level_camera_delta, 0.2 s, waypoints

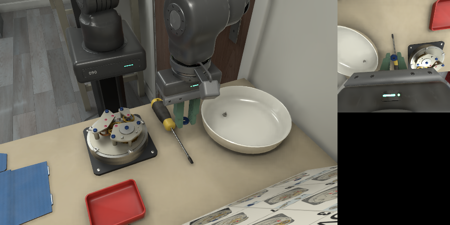R 38 387 388, 0 100 0, -93 0 -36, 19. Camera 485, 0 69 73, 100 -1 0

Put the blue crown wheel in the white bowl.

R560501512500500499481
